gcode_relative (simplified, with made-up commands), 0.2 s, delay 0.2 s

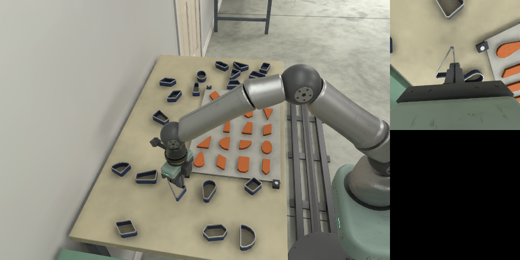R 656 84 68, 0 0 -100, -37 -93 0, 1. Base. Camera 449 691 915, 17 -70 -69, -98 -18 -5

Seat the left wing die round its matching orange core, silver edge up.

G91 G1 X-8.8 Y-29.7 Z-0.1 A0.0 B0.0 C-8.2 S0.0
